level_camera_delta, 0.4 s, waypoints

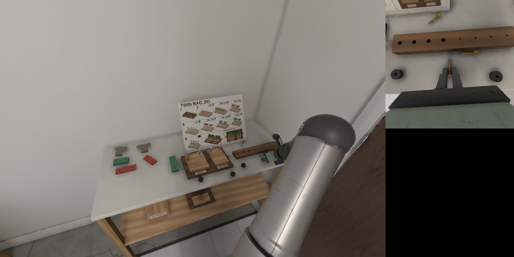R 409 662 605, -18 85 50, 94 0 33, 11. Base. Camera 678, 0 59 81, 100 0 0

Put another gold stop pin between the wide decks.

R497473500496503499489 B500500500
